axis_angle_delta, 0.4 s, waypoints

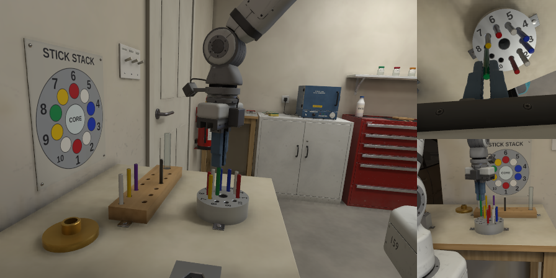R 506 -64 133, 0 0 -100, -29 -96 0, 8. Camera 398 442 283, 25 -95 -20, -96 -26 5

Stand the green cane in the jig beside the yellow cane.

position: 0.0 0.0 -0.3; rotation: -0.20 -0.84 -0.50 0.4; gripper: 0.0
